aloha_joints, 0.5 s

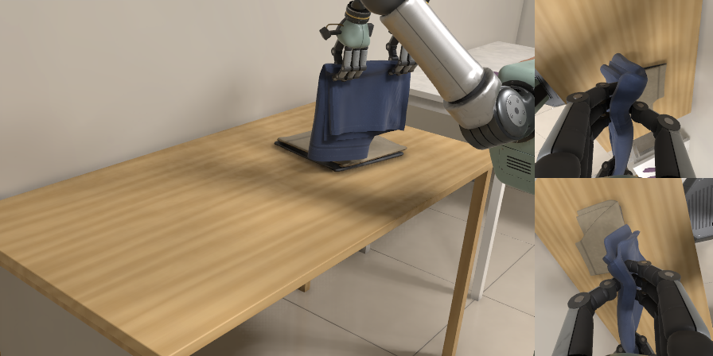R joints 152 0 -115 94 -66 45 15, 488 35 301, 25 -6 -97, -94 22 -26, 5, tips 0 -8 142, 23 9 145, 0 15 146, -23 10 145. L joints 149 37 -119 106 -77 34 -38, 527 201 298, 25 -6 -97, 94 -23 26, 4, tips 0 8 141, 23 -9 145, 0 -14 146, -23 -10 145. Torso joints 577. Base. Camera -620 1470 721, 68 -62 -39, -65 -76 6
[2.593, 0.641, -2.078, 1.848, -1.341, 0.591, -0.671, 0.03, 0.000, 0.008, 0.141, 0.023, -0.009, 0.145, 0.000, -0.014, 0.146, -0.023, -0.010, 0.145, 2.652, -0.001, -2.011, 1.642, -1.145, 0.792, 0.254, 0.04, 0.000, -0.008, 0.142, 0.023, 0.009, 0.145, 0.000, 0.015, 0.146, -0.023, 0.010, 0.145, 0.577, 0.000, 0.000, 0.000]

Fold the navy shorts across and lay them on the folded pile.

[2.593, 0.641, -2.079, 1.846, -1.341, 0.590, -0.672, 0.00, 0.000, -0.011, 0.130, 0.023, 0.002, 0.140, 0.000, 0.001, 0.140, -0.023, 0.002, 0.140, 2.651, 0.000, -2.011, 1.643, -1.145, 0.790, 0.256, 0.00, 0.000, 0.014, 0.129, 0.023, 0.000, 0.140, 0.000, -0.001, 0.140, -0.023, -0.002, 0.140, 0.577, 0.000, 0.000, 0.000]
